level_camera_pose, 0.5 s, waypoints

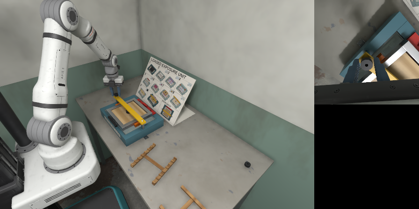R -265 612 908, 0 100 0, 100 0 -8, 31. Base. Camera 735, -1 61 79, 100 1 0
R434653477500600500600500492031 B500500500

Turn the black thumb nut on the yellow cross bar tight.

R434653477500600500569500572031
